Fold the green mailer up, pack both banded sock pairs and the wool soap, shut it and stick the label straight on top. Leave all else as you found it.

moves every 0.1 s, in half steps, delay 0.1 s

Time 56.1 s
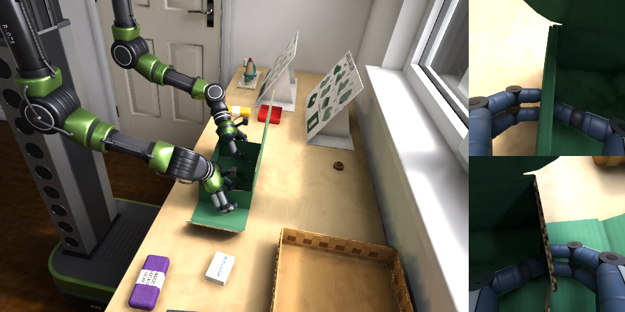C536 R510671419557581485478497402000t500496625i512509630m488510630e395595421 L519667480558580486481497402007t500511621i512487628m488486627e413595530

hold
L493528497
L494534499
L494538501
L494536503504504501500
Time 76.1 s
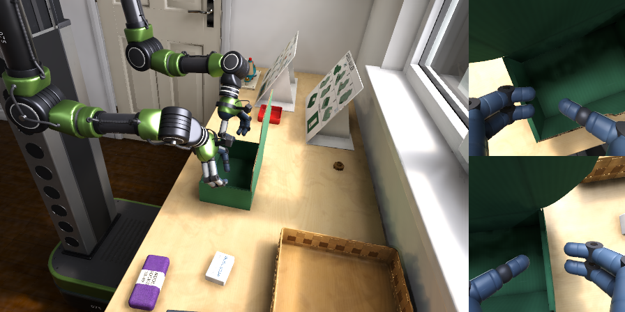C536 R502646421548587487475500403040t500471629i512528631m488528630e385595422 L511643471529595490437511424026t500522629i512479630m488479630e427594524

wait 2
Lt500502503i500498503m500498503
Lt500514512i500487511m500487511
Lt500533517i500468517m500468517
Lt500544513i500460513m500460513
Lt500537504i500466505m500465505
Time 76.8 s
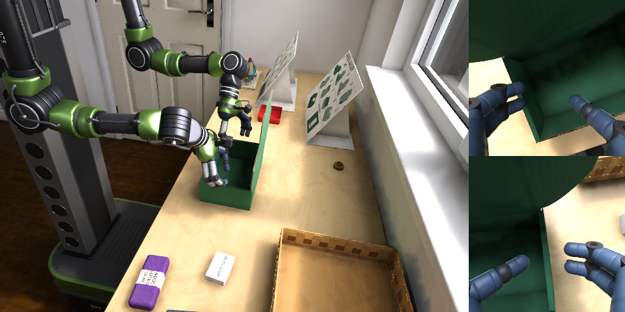C536 R502646421548587487475500403040t500471629i512528631m488528630e385595422 L511644470529595490437511424087t500553647i512449648m488450648e427594524

Lt500520499
Lt500509498i500488498m500488498
hold
hold
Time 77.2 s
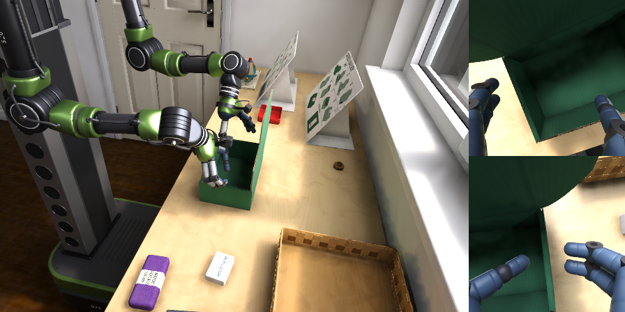C536 R502646421548587487475500403040t500471629i512528631m488528630e385595422 L511644470529595490437511424126t500574646i512428647m488429647e427594524

Rt500498502i500502502m500502502
Rt500488511i500511510m500512510 Lm500499500
Rt500471516i500528516m500528516
Rt500462513i500534513m500534513
Rt500469505i500529506m500529506
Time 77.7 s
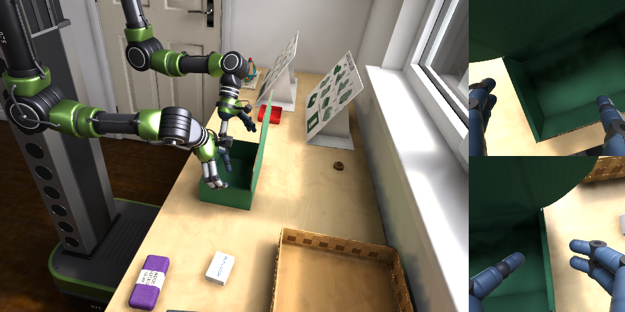C536 R503646421548587487475500403067t500458640i512541641m488541641e385595422 L511644470529595490437511424126t500575645i512426647m488426646e427594524

hold
Rt500492499i500510499m500510499
hold
hold
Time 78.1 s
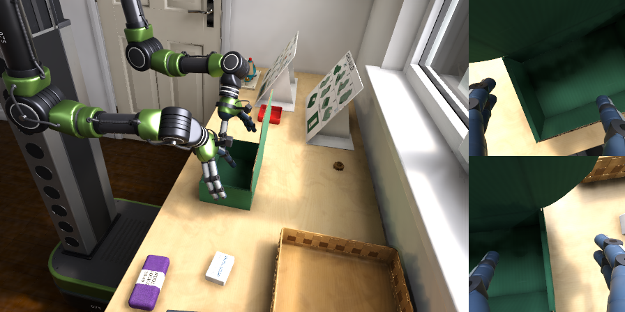C536 R503646421548587487475500403126t500426645i512571647m488571647e385595422 L511644470529595490437511424126t500575645i512426647m488426646e427594524

R490484489502508502500t500510500i500491500m500491500 L497492523500496500500t500491500i500508500m500509500
R480472471505516505500t500513500i500488500m500487500 L497484547500490500500t500487500i500512500m500512500
R461476441507534509500t500512500i500489500m500488500 L498490585500484500500t500488500i500511500m500511500
R446496417508548515500t500511500i500489500m500489500 L498502611500480502500t500489500i500511500m500511500
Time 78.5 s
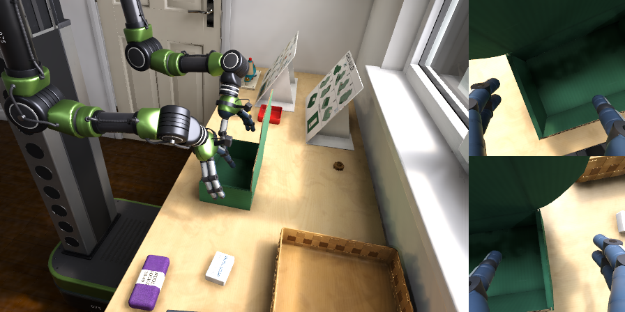C536 R501644419547587487471501404115t500433646i512565647m488565647e384595422 L511643474529595491438511422116t500567646i512434647m488434647e426594525

R433514396510562517500t500512500i500489500m500488500 L499514633503476504500t500488500i500511500m500511500
R430520389510568517500t500505500i500499500m500499500 L500518641503474504500t500489500i500511500m500511500
R427522385512570516500t500508500i500494500m500494500 L500518643503472504500i500505500m500505500
R427522387512570514500t500503500i500497500m500497500 L498520644501470504500t500498500
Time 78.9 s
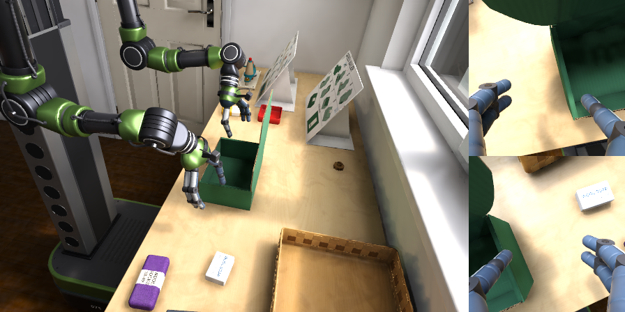C536 R489645401531593479437503422092t500446646i512555647m488554647e378594426 L511644498528596495450510414086t500552646i512449647m488449647e419595529

R429522387514572512500t500503500 L500520645501468504500t500493500i500505500m500505500
R430522389514572512500t500504500i500497500m500497500 L498520646501468506500t500483499i500513500m500513500
R430522389514572510500t500516499i500489500m500489500 L498520646501468506500t500498500i500502500m500502500
R432522390513572508500t500503500i500498500m500498500 L498520646499470506500t500507500i500497500m500497500
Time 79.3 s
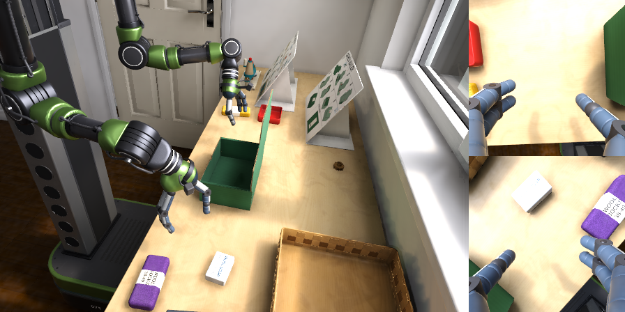C536 R477649381514597478411503455081t500452646i512550647m488549647e379594429 L511648523526597499467508406067t500540645i512456647m488456647e417595530

R433522394513570506500t500495500m500502500 L500520645499470506500t500510500
R435520398513568506500 L500520645497470507500
R443518411511558505500 L500518641497472507500
R455514428507548503500 L499518635497474507500
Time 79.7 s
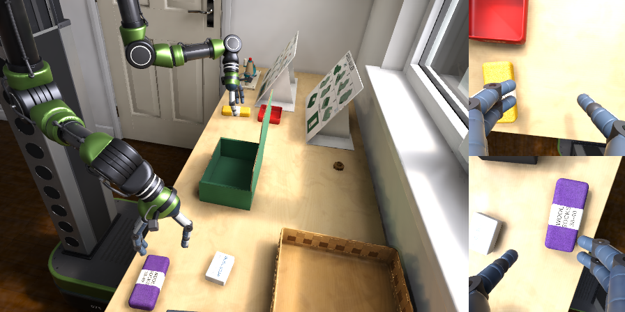C536 R466653365504598483401502490080t500451646i512548647m488548647e382594430 L511651545522597501482505402080t500549645i512452647m488452647e421595532

R471508456504530501500 L501514619497478507500
R485504478 L500512597499482506500
R495500493 L498506561
L498502529500494502500
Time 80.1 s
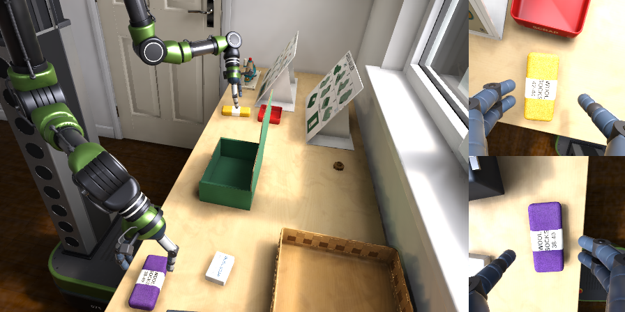C536 R460655356499599487401501512082t500450646i512549647m488549647e385595428 L512654568518598501496502400081t500550645i512451647m488451647e429593540

hold
hold
hold
hold
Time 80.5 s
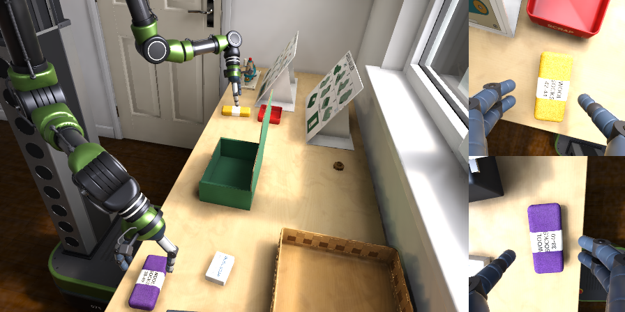C536 R460655356499599486401501512082t500450646i512549647m488549647e385595428 L511654570517598502498502400081t500550645i512451647m488451647e430593540

R500526500t500504500i500496500m500496500 L497528494500502502500t500495500i500503500m500504500
R500554498498502502500 L498556488499504504500i500504500
R499578496t500504500i500496500m500496500 L498578484497504505500i500504500m500504500
R499578496t500503500 L498578484497504505500t500496500
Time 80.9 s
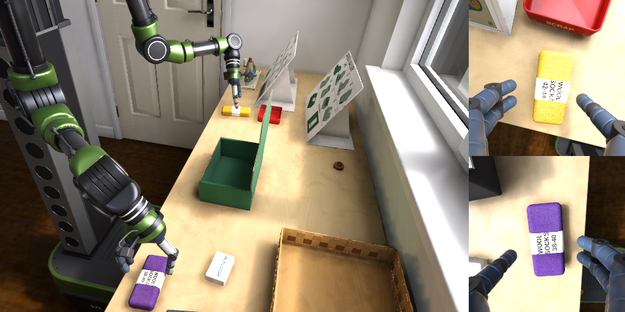C536 R461658355499599486401500512077t500452646i512546647m488546647e385595428 L511659569516599501497502400076t500546645i512453647m488454647e430593540

R498554498500502500500 L496554488t500499500
R498526498t500504500i500497500m500497500
Rt500500499i500499500m500499500 L498506498t500501500
Rt500503500i500497500m500497500 Lt500496500i500504500m500504500
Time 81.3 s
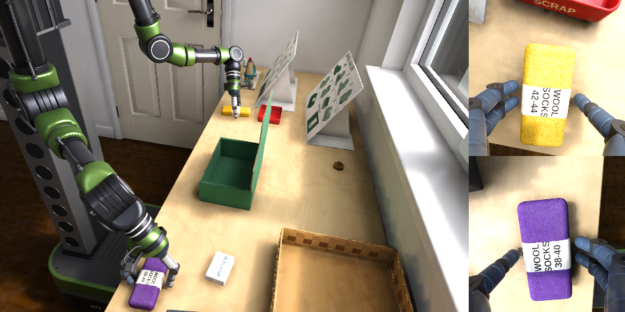C536 R461669355497599486401499514070t500456646i512543647m488543647e387595426 L511669567514599500495500400071t500544645i512455647m488456647e433593541

Rt500505500i500495500m500495500 Lt500495500m500505500
Lt500495500i500505500
Rt500505500i500495500m500495500 Lt500495500i500505500m500505500
Rt500505500i500495500m500495500 Lt500495500i500505500m500505500
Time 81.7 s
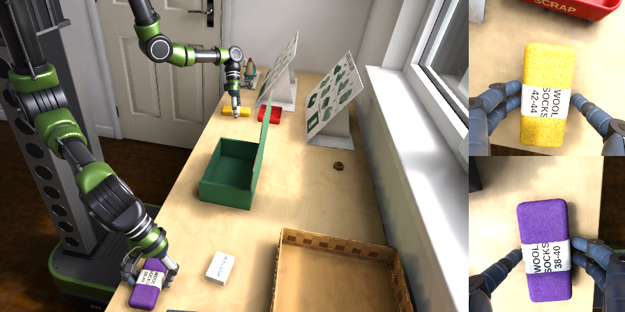C536 R461669355498599486401500514062t500461646i512539647m488539647e387595426 L511669567514599500495500400063t500539645i512460647m488459647e433593541

Rt500505500i500495500m500495500 Lt500495500i500505500m500505500
Rt500505500i500495500m500495500 Lt500495500i500505500m500505500
Rt500502500i500498500m500498500 Lt500499500i500500499m500505500
Rt500507499i500495499m500495499 Li500501500m500501500
Rt500511497i500492498m500492498 Lt500495499i500504499m500503499
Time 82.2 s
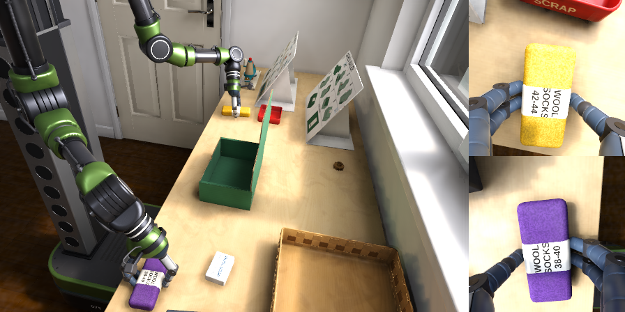C536 R461669355498599486401500514053t500465646i512535647m488535647e386595426 L511669567514599500495500400055t500535646i512463647m488463647e433593541

Rt500512497i500491498m500491498 Lt500490498i500508499m500507499
Rt500513497i500490498m500490498 Lt500487497i500511498m500510498
Rm500490498
Ri500490499 Lt500488498i500511499m500510499
Rm500490499 L498498500
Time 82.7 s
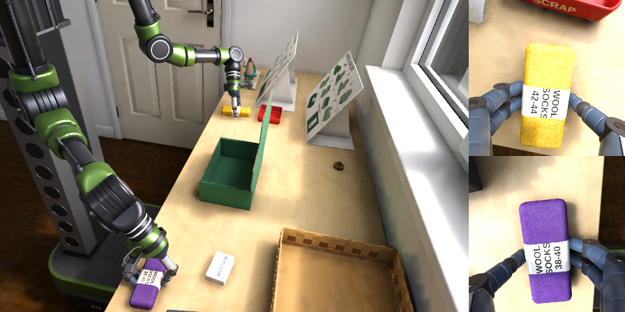C536 R461669355498599486401500514049t500468644i512533646m488534646e386595426 L511669567514599500495500400050t500532645i512465646m488465646e433593541

hold
Lt500490498m500509499
hold
R498494500 L498494500
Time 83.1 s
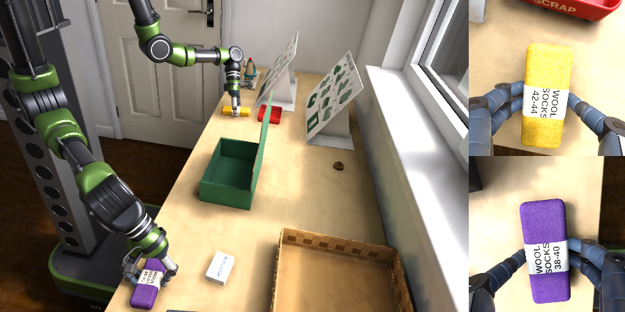C536 R461669355498599486401500514047t500468644i512532646m488532646e386595426 L511669567514599500495500400048t500531645i512466647m488466646e433593541

R499470504 L494468499
R502442512500498500500 L491438495502500498500
R513420533500488500500 L492412471501500496500
R526414559500474500500 L497404438503502495500
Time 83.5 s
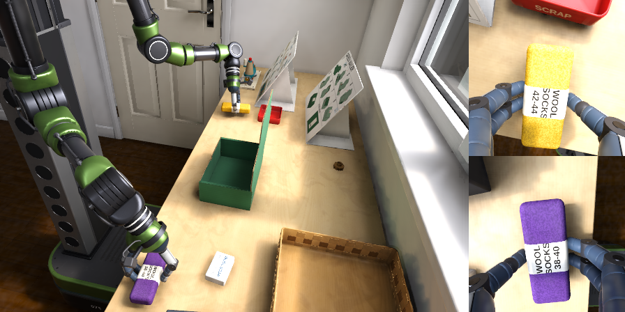C536 R461663356498599486401500513047t500468644i512532646m488532646e386595427 L511663566515599500495501400048t500531645i512466647m488466646e431593540

R545432589500458502500 L506416398502506498500
R558454611500444502500 L516436370502512498500
R566474624503434504500 L522452355500514500500
R571480629502430502500 L523460351498516500500
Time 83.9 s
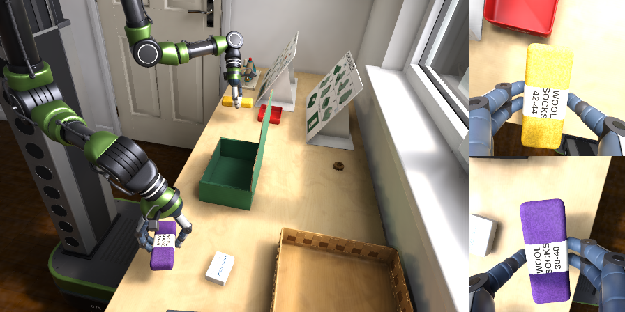C536 R470652374501599485402498483046t500469644i512532646m488532646e381595428 L513649546517599501490503401048t500531645i512466647m488466646e424595533

R573480629502430500500 L524460353496516503500
R571478627502430500500 L523462359496516503500
R571474627502430500500 L519464376496512503500
R570470625502430498500 L516470399496510503500
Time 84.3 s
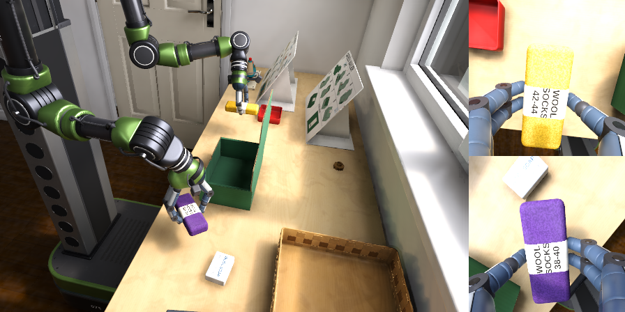C536 R482649393505599486414497449046t500469644i512532646m488532646e383595425 L516643524515599499482502402048t500531645i512466647m488466646e425595531

R571468629502432498500 L509482436
R569468632504434497500
R568474636504434499500
R564482636504436499500
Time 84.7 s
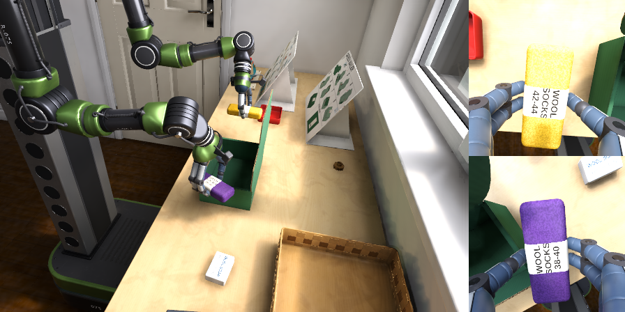C536 R494643415511599489441497419046t500469644i512532646m488532646e391595421 L518640513514599498479501402048t500531645i512466647m488466646e428594530

R561506631504440499500
R555534615506446499500
R539580579504462499500
R524616543504480499500
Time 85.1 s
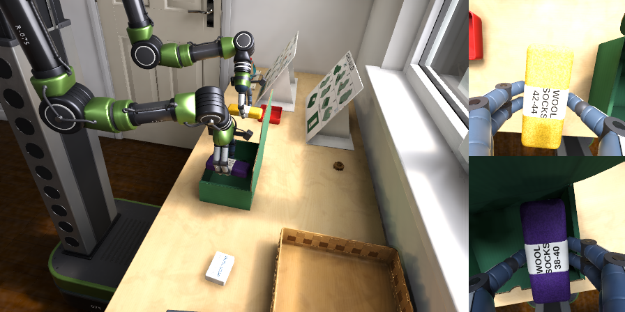C536 R506648438513599495475499403046t500469644i512532646m488532646e407594422 L518640513514599497479500402048t500531645i512466647m488466646e428594530

R512624514
R510608501t500507499i500494499m500494499
R505568495t500502500i500498500m500498500
R501532496t500499500i500501500m500501500
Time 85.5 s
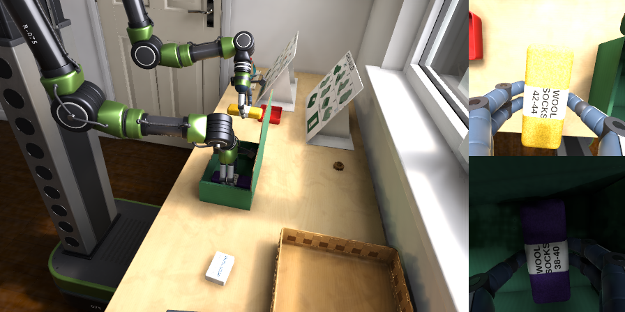C536 R508667440513599497478500402047t500468645i512532647m488532646e412593422 L518640513514599497479500402048t500531645i512466647m488466646e428594530

Rt500498500i500502500m500502500
Rt500497500i500503500m500503500
Rt500497500i500504500m500504500
Rt500490500i500509500m500509500
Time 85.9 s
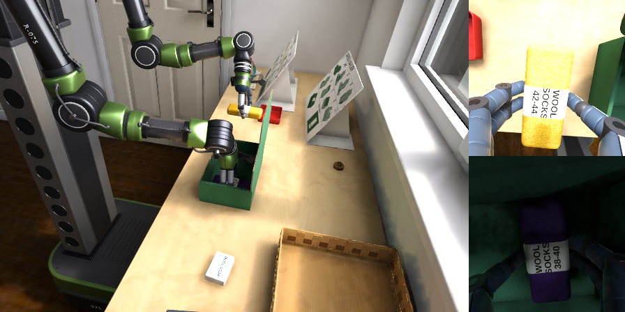C536 R508668440514599497478500402053t500465645i512535647m488535647e412593422 L518640513514599497479500402048t500531645i512466647m488466646e428594530

hold
Rt500494501i500505500m500505500
hold
hold
hold
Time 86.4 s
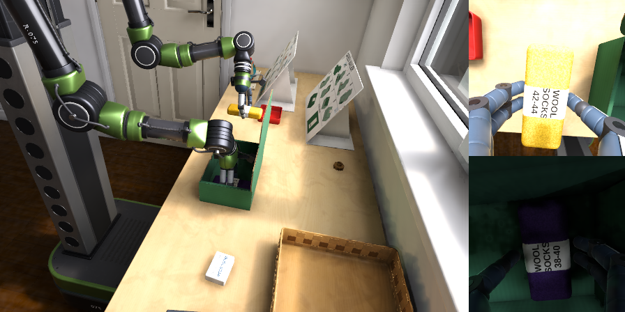C536 R508668440514599497478500403070t500456646i512542647m488543647e412593422 L518640513514599497479500402048t500531645i512466647m488466646e428594530

hold
hold
hold
L498496498
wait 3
R497470519t500496500i500505500m500505500 L496500472
R495440535t500487500i500513500m500513500 L492502445
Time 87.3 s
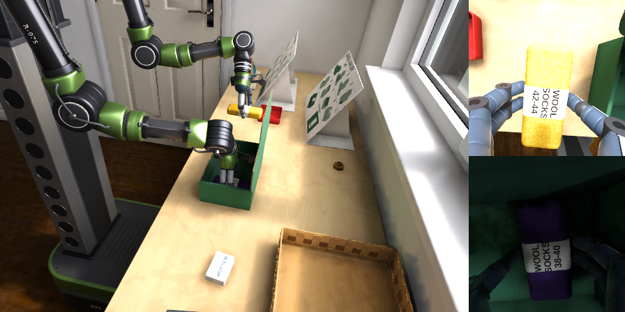C536 R508667440514599497478500403071t500455646i512543647m488544647e412593422 L518640512514599497479500402048t500531645i512466647m488466646e428594530

R489402536t500486500i500514500m500514500 L489504409502502498500
R484382516 L486504389
R479382467500500498500 L486504371
R476402417498502498500 L485506363
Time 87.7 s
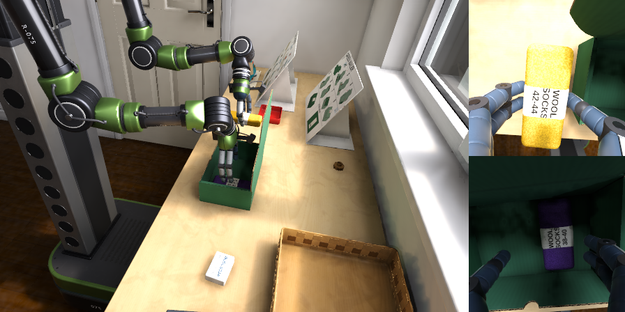C536 R506651445514599497478500402097t500442646i512556647m488556647e409594423 L516641498514599498478502402048t500531645i512466647m488466646e427594528

R474444374497504496500 L484506359
R476482356495506497500 L484510361498500500500
R479510349495506497500 L486532373
R483518353495506497500 L487560393496498501500
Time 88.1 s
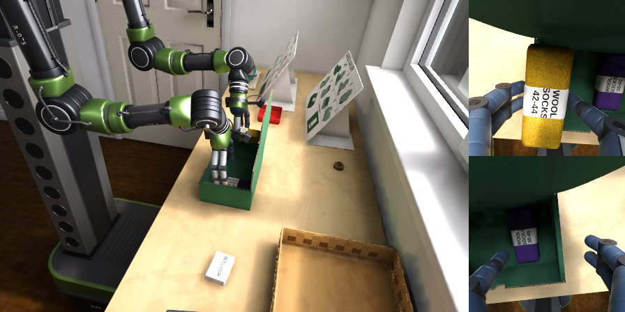C536 R502642424517598495476499403099t500441646i512557647m488557647e403594420 L514643474514599499478502402048t500531645i512466647m488466646e429594524

R490528356495506497500 L490592431
R494534357495506497500 L495608466
R494538359498508498500 L499606492
R494538359500508498500 L498590500
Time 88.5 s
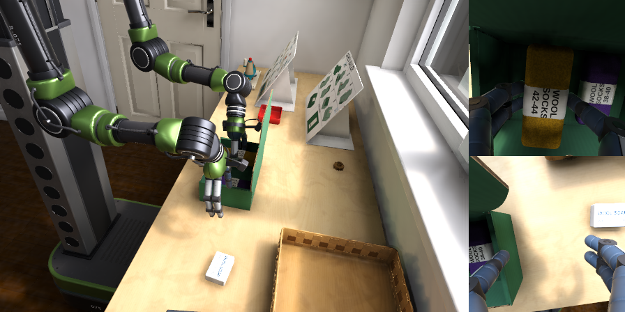C536 R501648396518598493472498404099t500441646i512557647m488557647e405594416 L513660462514599498479501402048t500531645i512466647m488466646e433593520

R491534364500506498500 L498556502
R486530371500506498500 L498526502
R484522389500504498500
R485516411500504498500 Lt500493499i500507499m500506499
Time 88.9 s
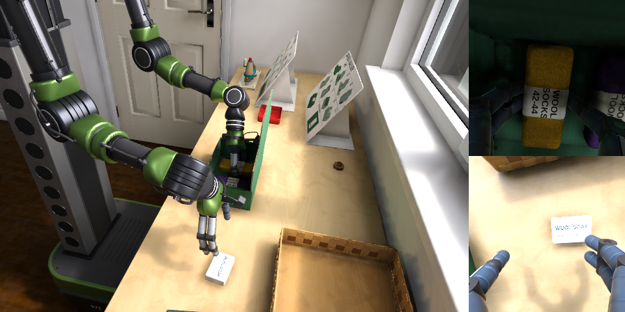C536 R499654373519598493468500405099t500441646i512557647m488557647e411592408 L513668462514599497479500402048t500531645i512466647m488466646e434592519

R490508445 Lt500498500i500502500m500502500
Lt500501500i500499500m500499500
Lt500502500i500498500m500498500
Lt500503500i500497500m500497500
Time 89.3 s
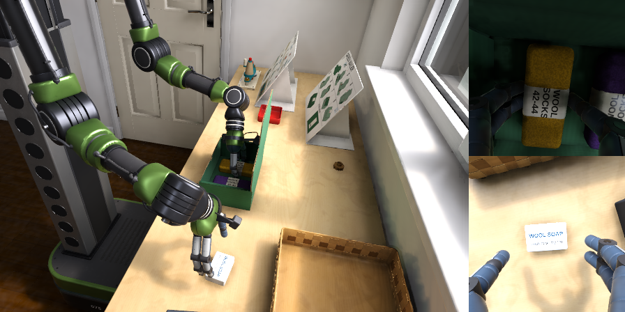C536 R498655366520598493467500405099t500441646i512557647m488557647e412591405 L513668462514599497479500402052t500533645i512464647m488464647e434592519

Lt500503500i500496500m500496500
Lt500511500i500492500m500492500
Lt500509500i500494500m500494500
Lm500497500
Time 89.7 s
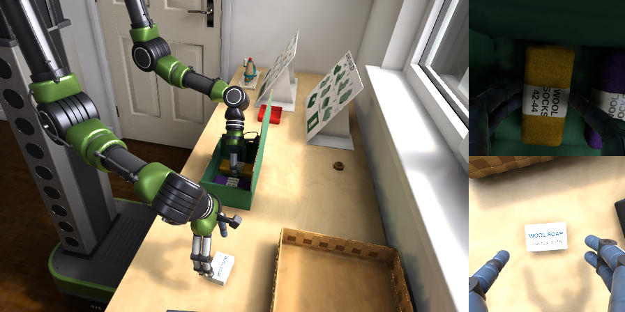C536 R498655366520598493467500405099t500441646i512557647m488557647e412591405 L513668462514599497479500402067t500542645i512458647m488458647e434592519

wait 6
R498496502
hold
hold
hold
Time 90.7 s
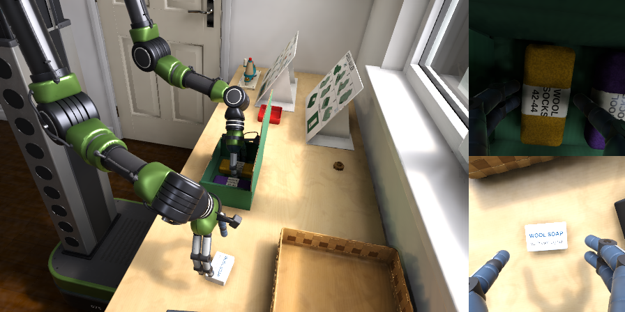C536 R498655366520598493467500405099t500441646i512557647m488557647e412592406 L513668462514599497479500402070t500544645i512457647m488457647e434592519

R504528501t500503500i500497500m500496500
R510556499500502500500t500504500i500496500
R516578498t500504500i500496500m500496500
R516576498t500502500i500499500
R510552499500502498500t500506500i500495500m500495500
